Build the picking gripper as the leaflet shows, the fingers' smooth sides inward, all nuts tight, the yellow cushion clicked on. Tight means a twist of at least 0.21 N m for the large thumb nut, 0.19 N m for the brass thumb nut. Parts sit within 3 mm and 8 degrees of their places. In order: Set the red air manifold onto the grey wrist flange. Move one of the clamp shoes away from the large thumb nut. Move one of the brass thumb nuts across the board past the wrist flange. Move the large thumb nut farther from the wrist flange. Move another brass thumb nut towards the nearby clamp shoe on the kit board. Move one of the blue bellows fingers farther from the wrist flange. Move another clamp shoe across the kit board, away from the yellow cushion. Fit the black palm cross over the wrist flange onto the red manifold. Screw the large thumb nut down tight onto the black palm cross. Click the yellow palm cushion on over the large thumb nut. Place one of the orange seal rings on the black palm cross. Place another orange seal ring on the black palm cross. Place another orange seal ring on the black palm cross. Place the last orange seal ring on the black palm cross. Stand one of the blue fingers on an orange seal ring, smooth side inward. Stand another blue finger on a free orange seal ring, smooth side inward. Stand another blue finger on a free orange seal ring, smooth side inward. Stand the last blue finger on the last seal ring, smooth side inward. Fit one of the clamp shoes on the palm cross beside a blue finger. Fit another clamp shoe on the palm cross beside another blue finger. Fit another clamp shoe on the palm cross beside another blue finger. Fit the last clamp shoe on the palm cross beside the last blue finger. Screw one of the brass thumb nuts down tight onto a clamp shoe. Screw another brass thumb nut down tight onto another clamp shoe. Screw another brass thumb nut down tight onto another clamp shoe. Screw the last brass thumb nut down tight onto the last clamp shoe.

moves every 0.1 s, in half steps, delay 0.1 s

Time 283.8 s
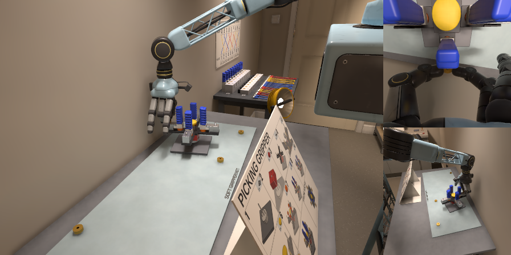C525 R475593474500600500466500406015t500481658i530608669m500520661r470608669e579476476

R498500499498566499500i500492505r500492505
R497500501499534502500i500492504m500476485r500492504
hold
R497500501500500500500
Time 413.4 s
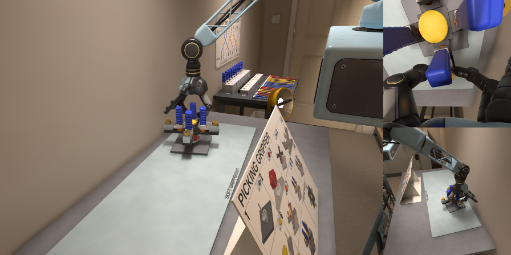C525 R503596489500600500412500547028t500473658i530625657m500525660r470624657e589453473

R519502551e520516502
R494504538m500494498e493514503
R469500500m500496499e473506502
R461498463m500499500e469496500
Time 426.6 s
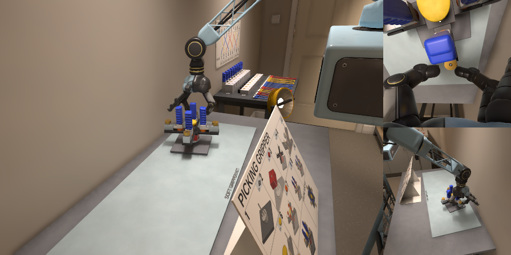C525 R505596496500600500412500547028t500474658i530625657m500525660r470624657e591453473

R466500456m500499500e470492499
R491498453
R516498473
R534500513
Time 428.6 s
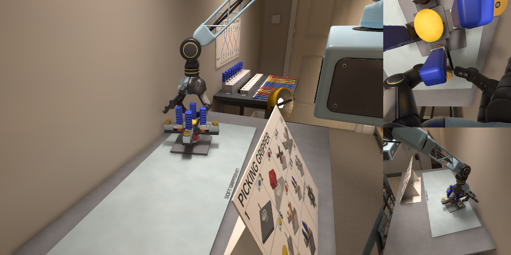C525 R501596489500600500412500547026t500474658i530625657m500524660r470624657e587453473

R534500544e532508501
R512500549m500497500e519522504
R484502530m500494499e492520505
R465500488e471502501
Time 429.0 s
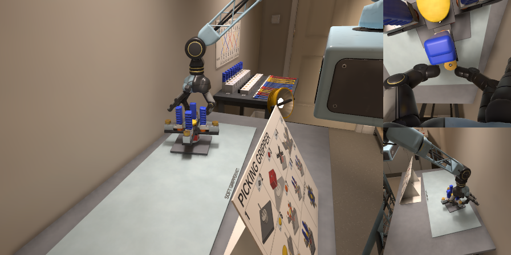C525 R505596496500600500412500547027t500474658i530625657m500525660r470624657e591453473

R465500458m500499500e468494499
R487496464m500501500e488488497
R505494491
R512496507
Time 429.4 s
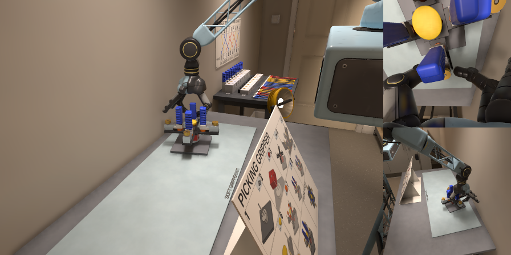C525 R501596491500600500412500547027t500473658i530625657m500523660r470624657e587453473

hold
hold
hold
R499500490
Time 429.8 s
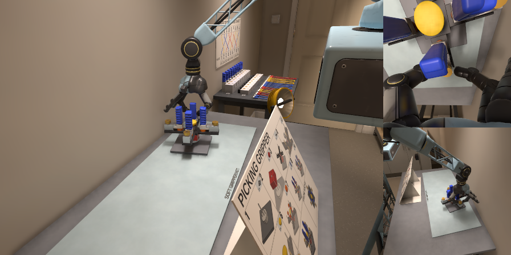C525 R502595492500600500412500547027t500474658i530625657m500524660r470624657e588452473

R497500482
R503502479
R518504490
R530504520e528504500
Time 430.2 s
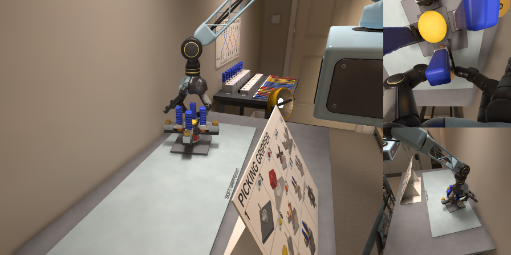C525 R502596489500600500412500547027t500474658i530625657m500524660r470624657e588451473

R530500548e531514502
R511502551m500496499
R485502528m500494499
R462500486
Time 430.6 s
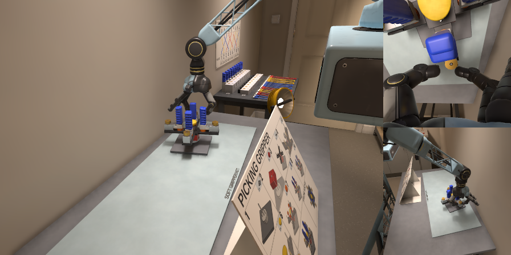C525 R506596496500600500412500547028t500474658i530625657m500525660r470624657e591453473

R466500456m500499500e472496500
R494500452
R517500471m500501500
R535500512
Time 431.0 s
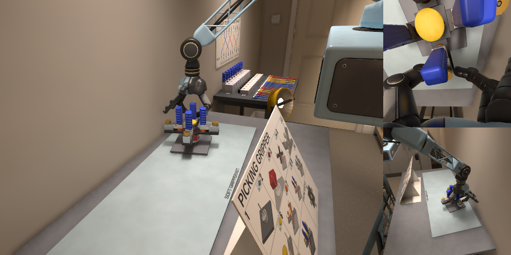C525 R502596489500600500412500547026t500474658i530625657m500523660r470624657e587453473

R534500544e532508501
R512500549m500496499
R485500529m500492497
R465500488m500493498
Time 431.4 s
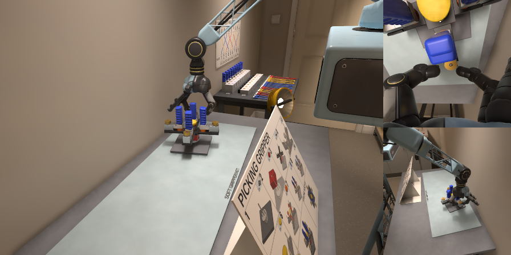C525 R505596496500600500412500547029t500474658i530625657m500527661r470624657e591453473

R466500456m500498499e472496500
R493500454
R517500471m500501501
R537500513
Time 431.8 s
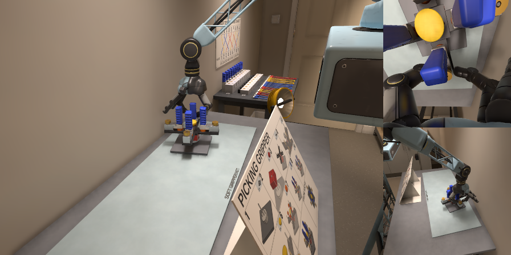C525 R502596489500600500412500547026t500474658i530625657m500523659r470624657e587453473

R534500544e532506501
R514502550m500497499e519520504
R486504531m500494498
R465502488
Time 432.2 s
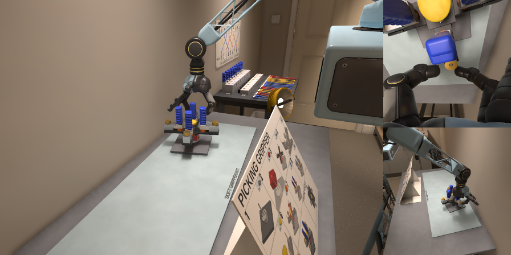C525 R506596496500600500412500547027t500474658i530625657m500525660r470624657e591453473

R466500456m500499500
R494498452e490484497
R516498473e514486497
R534498513m500501500e533498499
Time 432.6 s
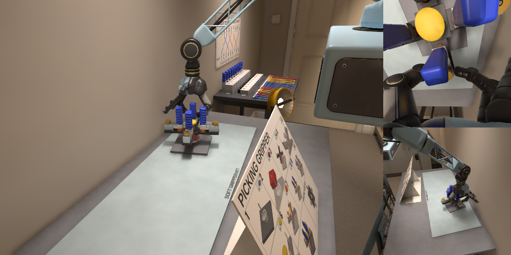C525 R502596489500600500412500547027t500473658i530625657m500523660r470624657e587452473

R534498544
R513500549m500496499
R485502528m500492497
R466500487
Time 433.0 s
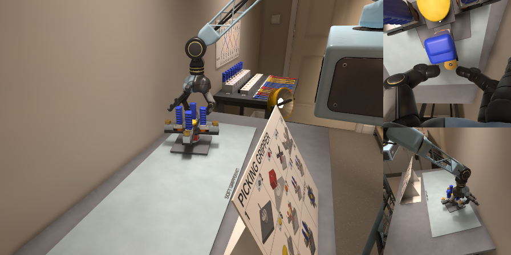C525 R505596496500600500412500547029t500474658i530625657m500526661r470624657e591453473

R467500457m500499499e475496499
R494498452
R517500471m500501501
R537500513
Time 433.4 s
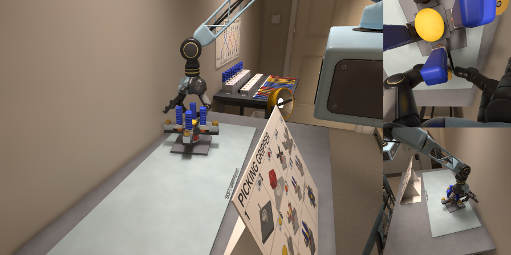C525 R502596489500600500412500547027t500474658i530625657m500524659r470624657e587452473

R534500544e534510502
R513502552
R486504531m500494498
R463502487m500497499
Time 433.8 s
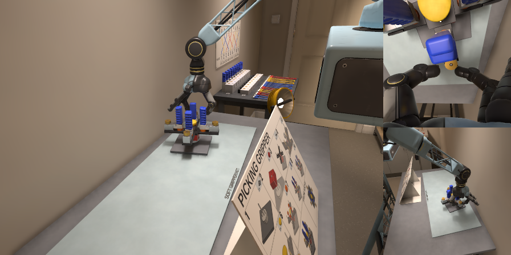C525 R506596496500600500412500547028t500474658i530625657m500525660r470624657e591453473

R464500455m500499500e472496500
R494498452e495486497
R519498472m500501500
R535500512
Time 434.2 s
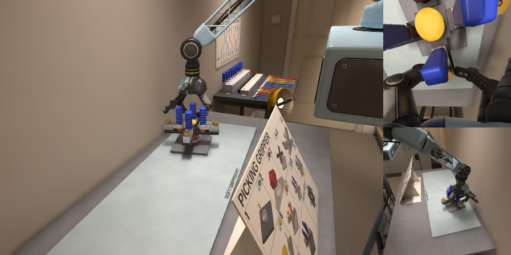C525 R502596489500600500412500547027t500473658i530625657m500523660r470624657e587453473

R533498543
R511500551m500495499e514518504
R486500531m500492498
R466500487m500493498
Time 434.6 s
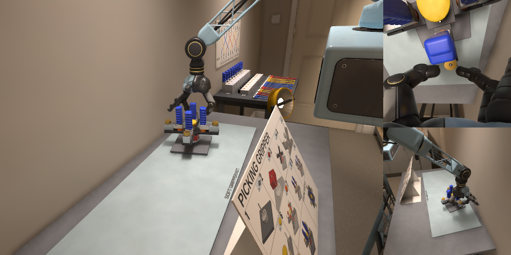C525 R505596496500600500412500547029t500474658i530625657m500526661r470624657e591453473

R466500456m500499499
R492500451e492488498
R517500471t500501500
R537500513
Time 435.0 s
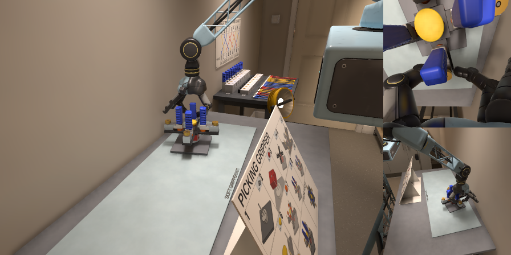C525 R502596489500600500412500547026t500474658i530625657m500523660r470624657e587452473

R534500544
R513500549
R485500529m500492498e492520505
R465500488m500493498
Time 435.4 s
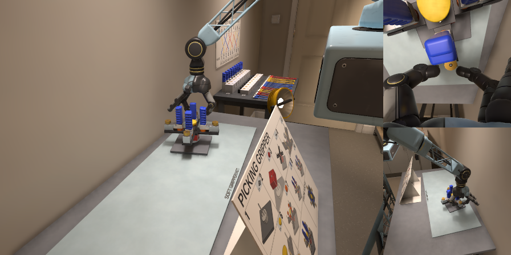C525 R505596496500600500412500547029t500474658i530625657m500526660r470624657e590452473

R466500459m500498500
R487496467
R505494491m500501501
R515496506m500501500
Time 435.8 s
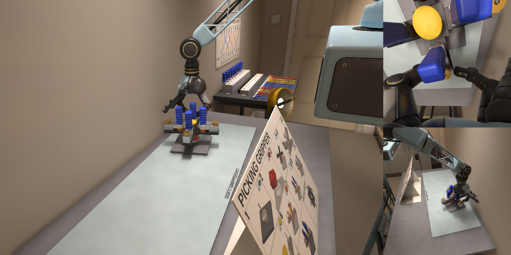C525 R501596491500600500412500547027t500473658i530625657m500523660r470624657e586452473

hold
hold
hold
R495500492
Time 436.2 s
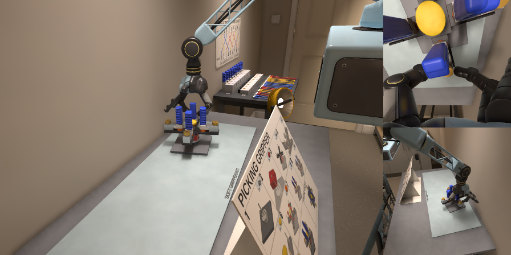C525 R502595492500600500412500547027t500473658i530625657m500524660r470624657e588451473

R494500483e497504501
R502502480e507500500
R518504490
R530504520
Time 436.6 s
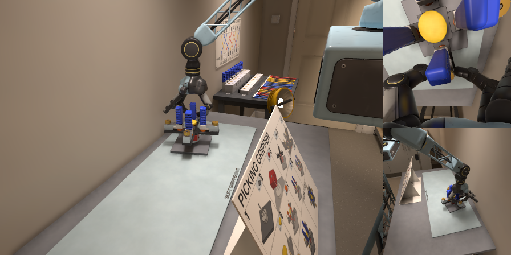C525 R502596489500600500412500547027t500473658i530625657m500524660r470624657e588452473

R531502546
R512502549
R487502530m500494499e492520505
R463500487e477510503
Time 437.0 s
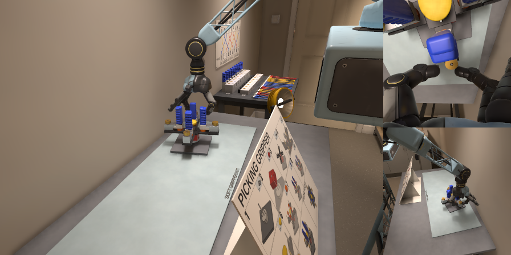C525 R506596496500600500412500547028t500473658i530625657m500525660r470624657e591452473

R466500456m500499500e472496500
R494500452m500501500
R519500472m500501500
R537500513
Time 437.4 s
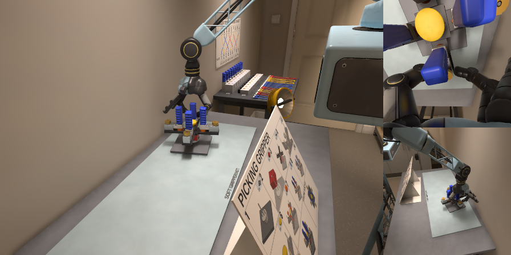C525 R502596489501600500412500547027t500473658i530625657m500524660r470624657e587452473

R534500544e530510501
R512502549m500495498e519522504
R485502529m500491497e492520505
R465500488e471502501
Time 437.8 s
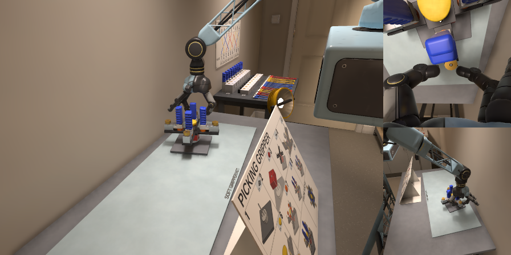C525 R506596496500600500412500547030t500473658i530625657m500526661r470624657e591453473

R466500456m500498500e470492499
R494500452m500501500
R519500472
R536500514
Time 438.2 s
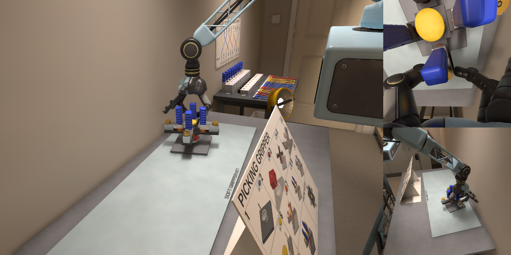C525 R502596489500600500412500547026t500474658i530625657m500523660r470624657e587452473

R534500544e532506501
R512500549m500495499e519520504
R485500529m500492498e492520505
R465500488m500493498
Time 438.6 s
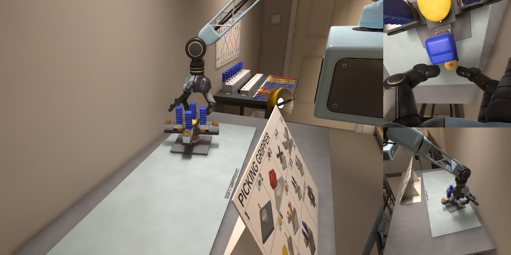C525 R506596496500600500412500547029t500474658i530625657m500526661r470624657e591453473

R466500456m500498499
R494500452m500501500
R519500472m500501500
R536500514e533498499
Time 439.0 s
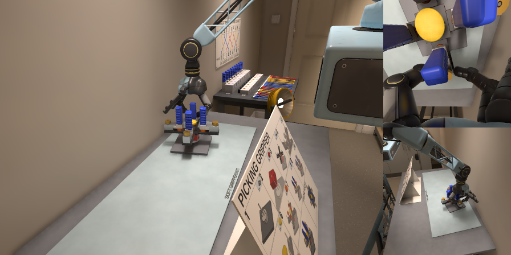C525 R502596489501600500412500547026t500474658i530625657m500523660r470624657e586452473

R534500544e536514503
R513502549
R485500528m500492497
R465500488m500493498
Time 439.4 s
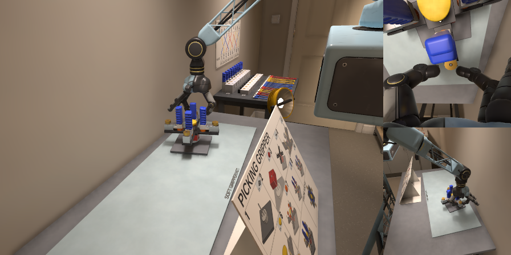C525 R506596496500600500412500547029t500473658i530625657m500526661r470624657e591453473

R467500457m500498500e470494499
R494500452m500501500e495488497
R517500471
R536500514
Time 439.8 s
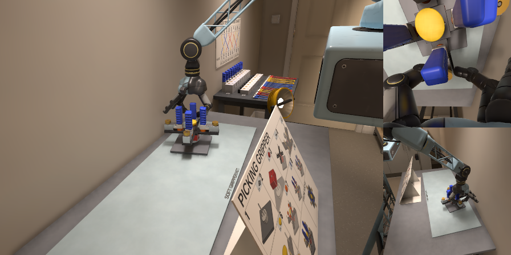C525 R502596489500600500412500547026t500474658i530625657m500523660r470624657e587452473

R533500546
R512500549m500495499e514518504
R485500529m500492498
R465500488m500493498
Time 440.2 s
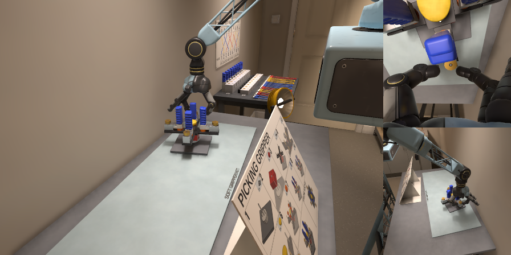C525 R506596496500600500412500547029t500474658i530625657m500526661r470624657e591452473

R466500456m500498500
R494500452m500501500e492488498
R519500472
R537500513
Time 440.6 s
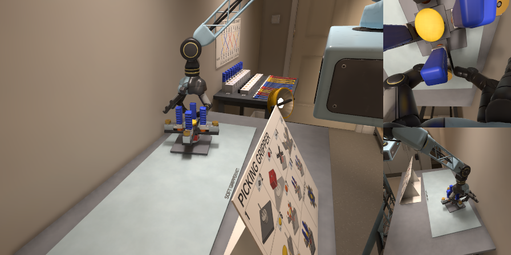C525 R502596489501600500412500547027t500473658i530625657m500523660r470624657e586452473

R534500544
R513500549
R485502529m500492497e492520505
R465500488m500493498e477510503
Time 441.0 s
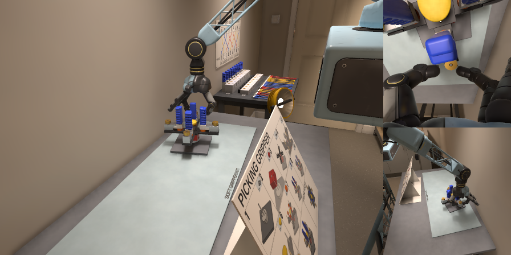C525 R506596496500600500412500547030t500473658i530625657m500527661r470624657e590452473

R466500456m500498500e475496499
R493498454
R518498474m500501500
R536500514m500501500
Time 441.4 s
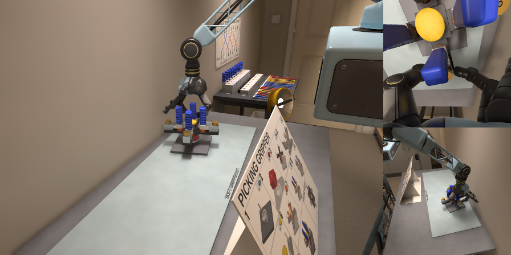C525 R502596489500600500412500547027t500472659i530625657m500523660r470624657e587452473

R534500544
R512502549e514516504
R485502528m500494499e497522505
R463500487
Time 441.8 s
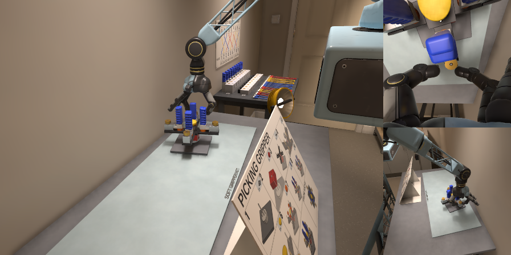C525 R506596496500600500412500547028t500473658i530625657m500525660r470624657e590452473

R465500458m500499500
R488496465
R507494492m500501500
R515496506
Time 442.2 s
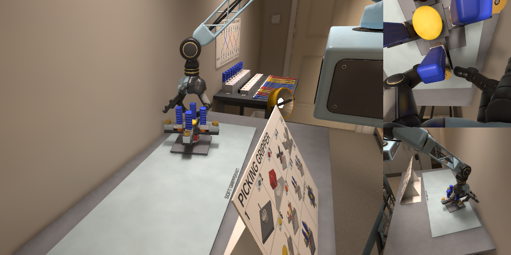C525 R501596491500600500412500547027t500473658i530625657m500523660r470624657e586452473

R509498505
hold
hold
R504500500
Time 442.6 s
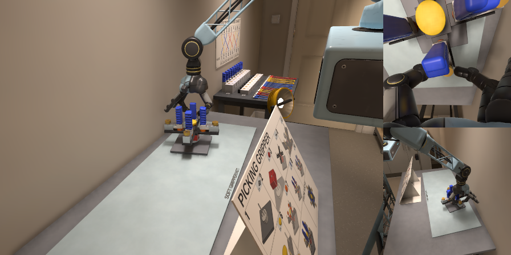C525 R503595492500600500412500547027t500473658i530625657m500524660r470624657e587451473

R506500501
R508500502
R508500502
hold
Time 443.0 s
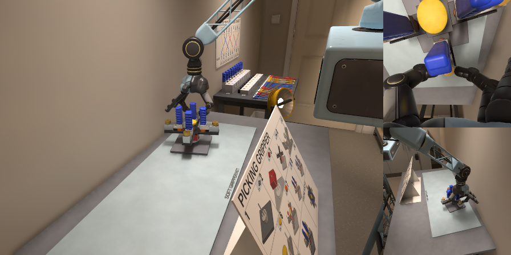C525 R504595492500600500412500547028t500473658i530625657m500525660r470624657e588451473

hold
hold
R505500499m500497499e513504501
R507500497e513504501
R507500497m500496499e507500500
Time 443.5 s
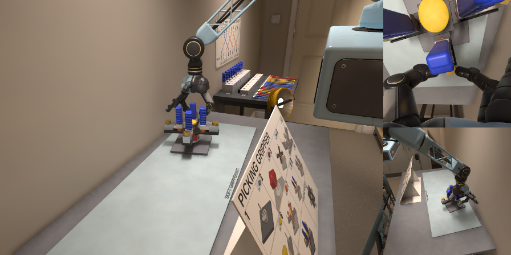C525 R504595492500600500412500547030t500473658i530625657m500527661r470624657e589451473

hold
Rm500494498
Rm500493498
Rm500492498
R507500497
R510500494m500491497
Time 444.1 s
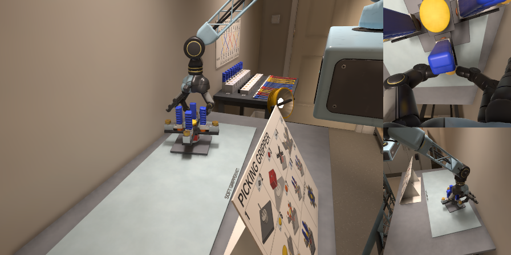C525 R504595492500600500412500547030t500474658i530625657m500527661r470624657e590451473

hold
Rm500489496
Rm500488496
Rm500487495
Rm500486495
Rm500485494
hold
Rm500484494
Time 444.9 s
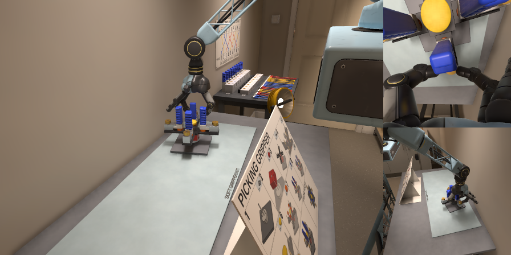C525 R505595492500600500412500547031t500474658i530625657m500528661r470624657e590451473

Rm500484493
Rm500484493
Rm500485493
hold
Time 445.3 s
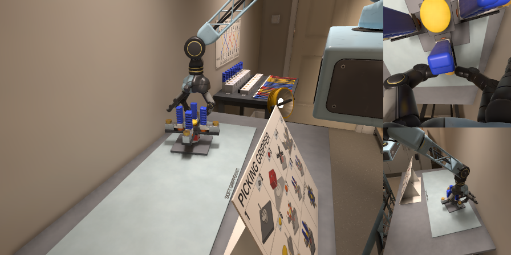C525 R505595492500600500412500547028t500474658i530625657m500525660r470624657e590451473

hold
hold
hold
hold
hold
hold
hold
Rm500486493
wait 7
Rm500487494
hold
hold
hold
hold
hold
hold
R500500500500474500500
R495500501500452500500e505512503
R491498488500460500500
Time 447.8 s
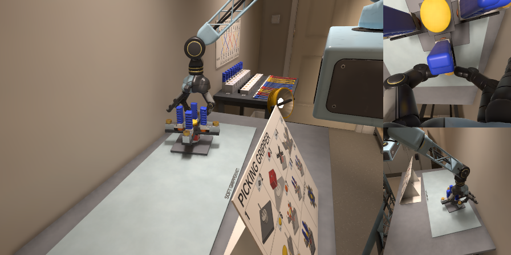C525 R505595492501600500409501542026t500474658i530625657m500523660r470624657e590451473

R492498474m500491496
R491502476m500494497
R491508495m500496499
R501506529m500500501e505516503
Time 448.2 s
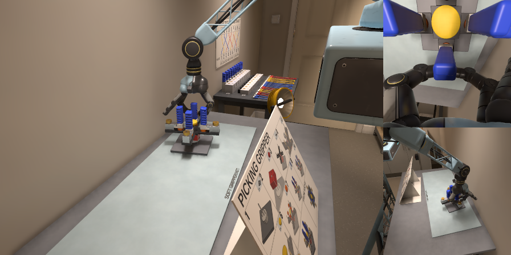C525 R503595489501600500403501526018t500474658i530625657m500515656r470624657e589452473

R513502552m500505503e519522504
R528500542m500507503
R534500506m500506502
R517498464m500505502
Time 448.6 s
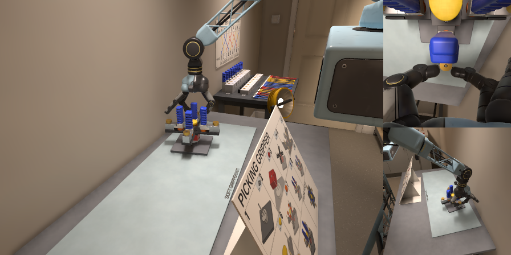C525 R505596497501600500403501526022t500473658i530625657m500518658r470624657e591455473

R493498445m500503501
R471502455m500498499e477496500
R468502488500498500500m500494498e477510503
R483500532m500497499e492520505
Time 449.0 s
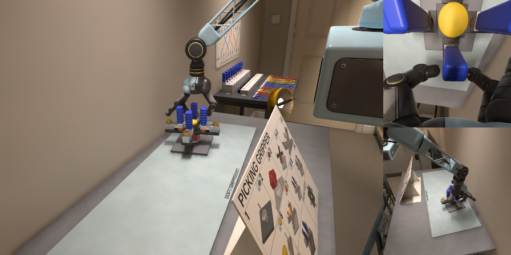C525 R505596489501600500403501526029t500474658i530625657m500526661r470624657e590452473

R506500552m500499500e510518503
R526500539
R532500505
R518500466
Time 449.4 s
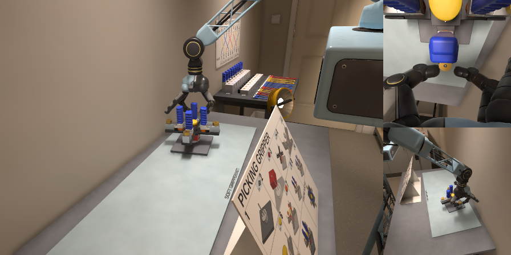C525 R505596496500600500403500525027t500473658i530625657m500524660r470624657e591454473

R495498446e492484498
R475502460e477494500
R468500490m500494498e477508503
R483500532e491516504
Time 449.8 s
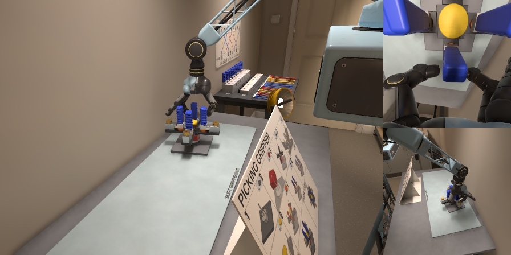C525 R505596489500600500403500525029t500473658i530625657m500526661r470624657e591452473

R506500552m500499500e510518503
R527500541e523506500
R531500507m500501500e527496498
R518498466e514486497
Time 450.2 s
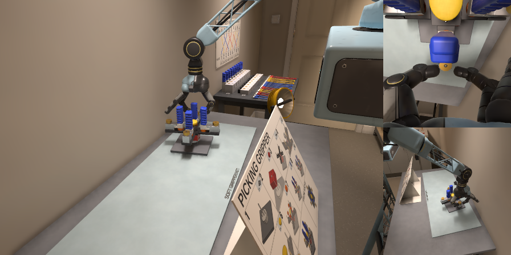C525 R505596496500600500403500525027t500473658i530625657m500523660r470625657e591454473

R496498444
R473502459m500495498
R467502489m500493498
R483500532m500497499e491516504
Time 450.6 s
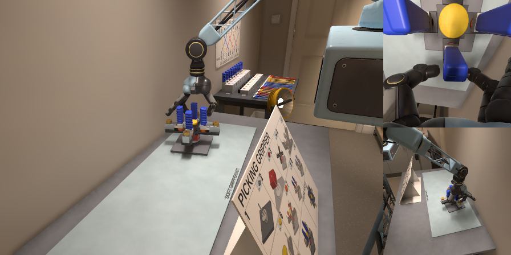C525 R505596489500600500403500525029t500473658i530625657m500526661r470624657e591452473

R508500553e510516503
R528500542m500501500e525508501
R531502507e529500499
R516500465
